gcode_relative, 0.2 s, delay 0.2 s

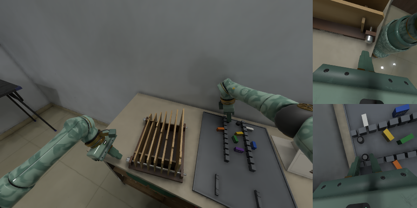R 601 -433 826, -16 -37 -91, -92 40 0, 29. L 378 169 822, -12 -48 -87, -97 23 0, 0. Base. Head 0 42. Camera 174 0 1321, 74 0 -67, 0 -100 0

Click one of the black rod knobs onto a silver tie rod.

T1 G91 G1 X-0.5 Y-1.7 Z-3.3
